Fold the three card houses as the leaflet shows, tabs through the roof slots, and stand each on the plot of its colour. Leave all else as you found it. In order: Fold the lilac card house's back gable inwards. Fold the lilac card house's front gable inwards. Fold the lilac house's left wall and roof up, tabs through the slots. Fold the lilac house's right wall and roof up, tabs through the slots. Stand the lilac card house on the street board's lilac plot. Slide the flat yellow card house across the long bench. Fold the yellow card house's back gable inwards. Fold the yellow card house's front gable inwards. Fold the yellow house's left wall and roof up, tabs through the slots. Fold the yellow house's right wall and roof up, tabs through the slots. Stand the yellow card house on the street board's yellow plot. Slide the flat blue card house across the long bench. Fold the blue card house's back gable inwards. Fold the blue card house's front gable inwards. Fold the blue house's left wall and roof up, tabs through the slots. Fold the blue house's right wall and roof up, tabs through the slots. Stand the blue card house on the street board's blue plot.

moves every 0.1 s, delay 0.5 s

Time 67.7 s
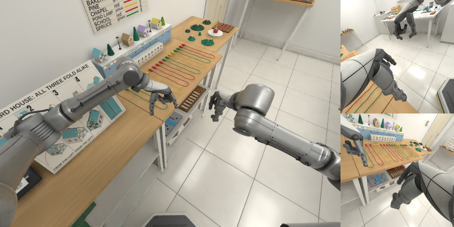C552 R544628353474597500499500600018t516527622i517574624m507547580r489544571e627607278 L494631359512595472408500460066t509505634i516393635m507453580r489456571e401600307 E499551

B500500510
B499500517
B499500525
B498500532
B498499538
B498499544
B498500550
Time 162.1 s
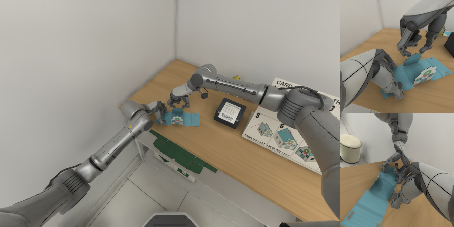C551 R512654379502600500400502507017t516527622i517574623m507547580r490543572e598587320 L496665375554584494491499400029t515481622i516418623m507453580r489456572e420634278 E499551

R501505499
hold
hold
hold
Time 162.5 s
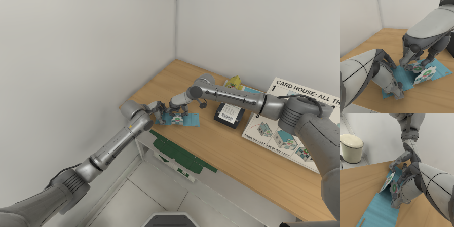C551 R511662374502600500400502506017t516527622i517574623m507547580r490543572e598592318 L496665375554584494491498400029t515481622i516418623m507453580r489456572e420634278 E499551

hold
hold
hold
hold
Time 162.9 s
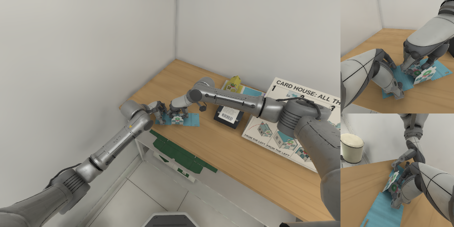C551 R511664373502600500400502506018t516527622i517575624m507547580r490543572e598592317 L496665375554584494491498400029t515481622i516418623m507453580r489456572e420634278 E499551

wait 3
Li498494501
hold
R501498500 Lt499506502
R512487500
R523476500500501500500
R527476500500504500500
R526483499500508500500
R524490499499512500500 Li498494502
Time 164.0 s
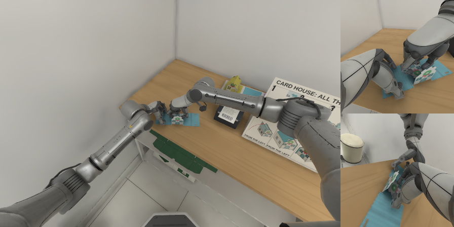C551 R512663373502600500400502506018t516527622i517575624m507547580r490543572e599592317 L496665375554584494491498400029t515481622i516417623m507453580r489456572e420634278 E499551

R523494500499515500500e522494487
R523496500500515500500
R521497499500514500500 Lt499505503
R513499499500509500500
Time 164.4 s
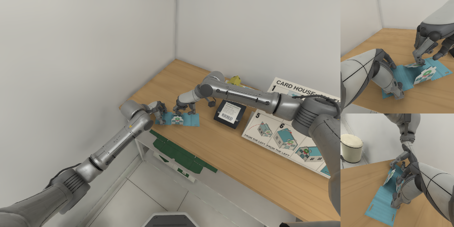C551 R522654373502600501401502513018t516527622i517575624m507547580r490543572e609587314 L495665375554584494491498400029t515481622i516418623m507453580r489456572e420634278 E499551

hold
Li498495503
hold
hold
